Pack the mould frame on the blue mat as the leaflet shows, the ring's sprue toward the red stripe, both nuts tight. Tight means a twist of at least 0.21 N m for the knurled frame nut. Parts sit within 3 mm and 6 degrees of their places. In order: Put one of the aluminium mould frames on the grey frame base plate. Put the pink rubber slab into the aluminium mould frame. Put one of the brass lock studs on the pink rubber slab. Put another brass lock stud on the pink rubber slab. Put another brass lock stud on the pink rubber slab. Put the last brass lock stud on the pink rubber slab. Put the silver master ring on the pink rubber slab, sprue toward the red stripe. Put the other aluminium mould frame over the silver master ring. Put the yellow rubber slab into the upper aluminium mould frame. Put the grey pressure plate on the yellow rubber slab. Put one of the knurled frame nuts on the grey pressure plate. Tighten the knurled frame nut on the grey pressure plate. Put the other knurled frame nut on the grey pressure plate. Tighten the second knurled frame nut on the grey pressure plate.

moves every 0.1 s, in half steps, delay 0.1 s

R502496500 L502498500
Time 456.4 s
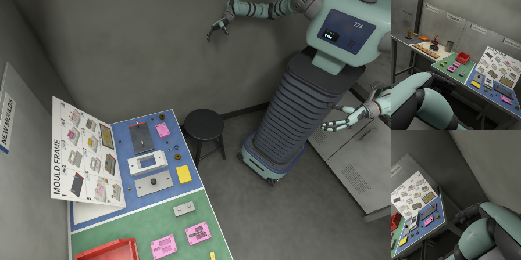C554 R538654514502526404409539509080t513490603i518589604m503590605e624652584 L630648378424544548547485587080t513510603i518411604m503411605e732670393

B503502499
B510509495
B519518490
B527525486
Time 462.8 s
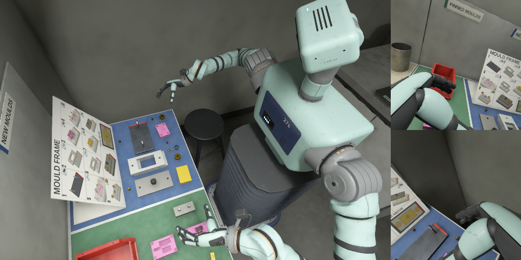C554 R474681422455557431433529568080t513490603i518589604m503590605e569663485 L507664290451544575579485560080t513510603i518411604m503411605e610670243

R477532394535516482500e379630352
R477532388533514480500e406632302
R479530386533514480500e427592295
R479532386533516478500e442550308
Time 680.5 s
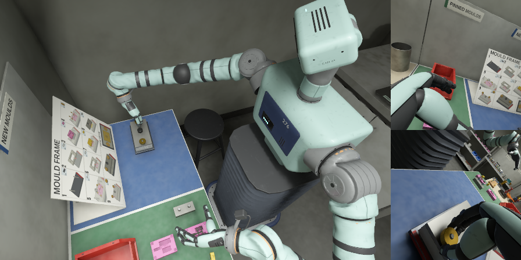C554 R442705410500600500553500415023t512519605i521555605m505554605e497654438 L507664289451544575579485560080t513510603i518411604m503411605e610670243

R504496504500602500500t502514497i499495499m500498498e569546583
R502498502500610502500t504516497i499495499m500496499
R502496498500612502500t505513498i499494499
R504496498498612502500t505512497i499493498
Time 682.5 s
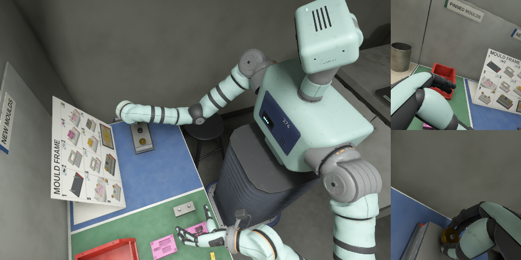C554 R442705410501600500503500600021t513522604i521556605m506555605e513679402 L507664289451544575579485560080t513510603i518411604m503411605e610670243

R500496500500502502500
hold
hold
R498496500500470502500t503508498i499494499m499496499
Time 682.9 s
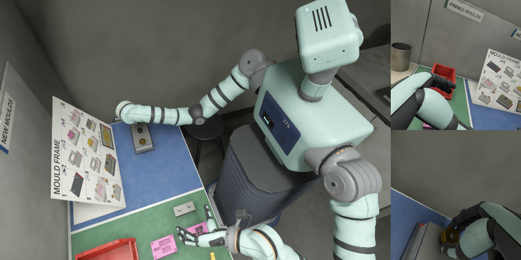C554 R442705410501600500504500600021t513522604i521556605m506555605e513679401 L507664289451544575579485560080t513510603i518411604m503411605e610670243

R498496500500436502500t501502500i500498500m500499500
R498496500500414500500t500499500i500501500m500501500e526534600
R498496500498402500500t500499500i500501500m501501500
R500498500498396500500t500498500i500502500m501502500e521502644
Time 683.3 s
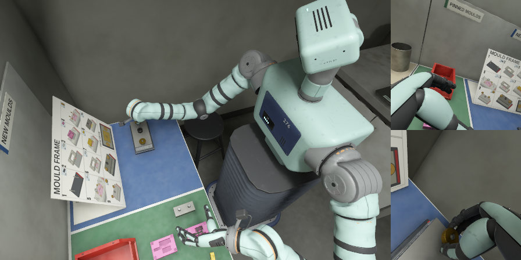C554 R442705410501600501455500589024t513521605i521558606m505557605e517684414 L507664289451544575579485560080t513510603i518411604m503411605e610670243

R502498500498394500500t500498500i500502500m501502500
R504498500498392500500t500495500i500505500m500504500
R504496500498394500500
R504496502498394500500
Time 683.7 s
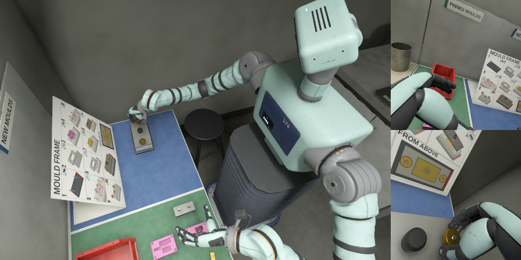C554 R442706410501600501404500529030t513518605i521561606m506560605e521682444 L507664289451544575579485560080t513510603i518411604m503411605e610670243

R502496502498394500500
R500496500496394500500i499500500m500501500
R500496502496394500500t499505500i499495500m500497500
R500496502498394500500t499507500i500493500m500495500e478470507
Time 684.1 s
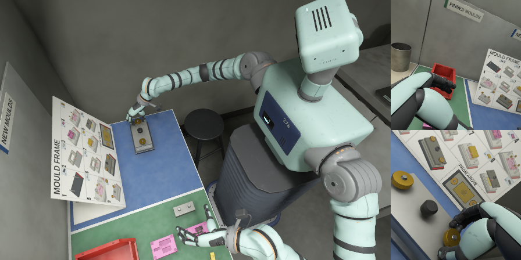C554 R442706410501600502413502451034t513516605i520563606m506562605e522670461 L507664290451544575579485560080t513510603i518411604m503411605e610670243

R500496502498396500500
R500496500498408500500t500506500i500493500m500495500
R500494500498432502500t500500499i500493500m500495500
R500494498498488502500t500503499i500497499m500499500
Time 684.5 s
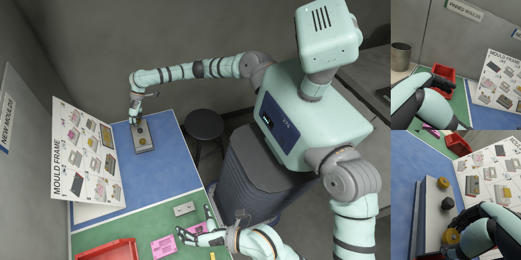C554 R442706410500600501467501406023t513520605i520556606m506557605e516665460 L507664290451544575579485560080t513510603i518411604m503411605e610670243

R502496500500546500500t500508498i499496498m500499499
R504496502502582500500t501514497i499496498m499498498e536512528
R504496500500598500500t502514497m499496498
R502496498498604502500t503512497i499494498e526522506
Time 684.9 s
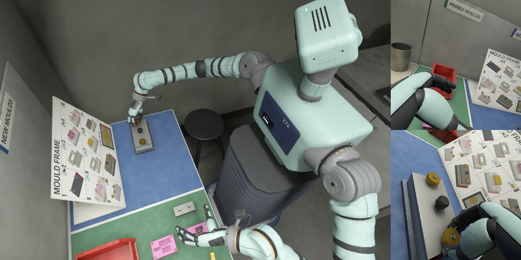C554 R442706410501600501434501425021t511522604i520556606m505556605e519665462 L507664290451544575579485560080t513510603i518411604m503411605e610670243

R502496498500606502500i499493498m500495498
R502496498500606502500
R500494498500606502500
R500494498500606500500
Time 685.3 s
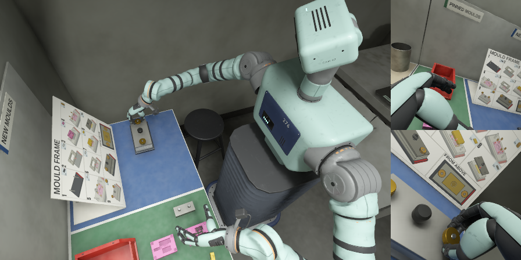C554 R442706410501600500400501495021t511522604i521556605m505556605e522671460 L507664290451544575579485560080t513510603i518411604m503411605e610670243

R500494498502606500500t505511498m500495499e481554391
R500494498502608500500
R500494498502608500500
R500494498502606500500
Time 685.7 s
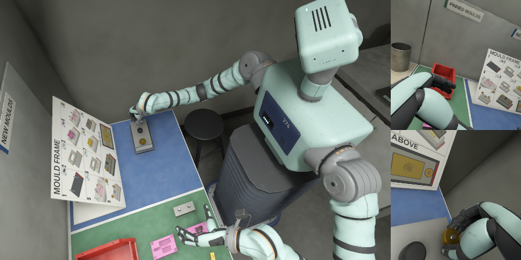C554 R442706410501600498427502569021t510521605i521554605m505555605e519682439 L507664290451544575579485560080t513510603i518411604m503411605e610670243

R500494500504604500500t506514497m500497499
R504496500504592500500
R506496498504576498500t504513497i499497500m499495498e477464394
R506496498502544498500
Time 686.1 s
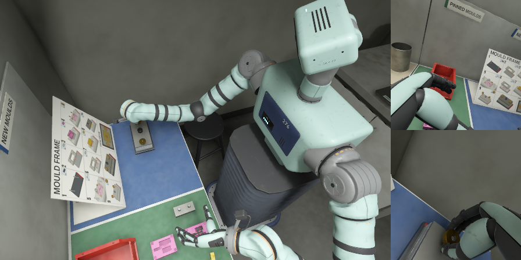C554 R441705410500600499492501600020t512522605i521553605m506557606e514682409 L507664289451544575579485560080t513510603i518411604m503411605e610670243

Rt505511497i498496499m499493497
hold
hold
R504496500500500500500
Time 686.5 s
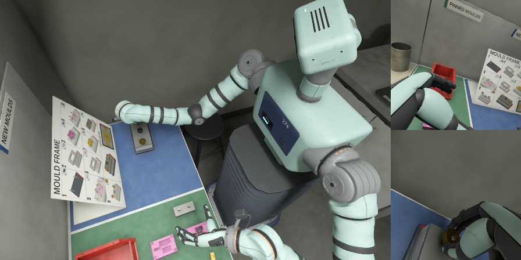C554 R441705410500600499504501600021t512523605i521554606m505558605e512679401 L507664290451544575579485560080t513510603i518411604m503411605e610670243

hold
R504496500
hold
R502496500500500500500
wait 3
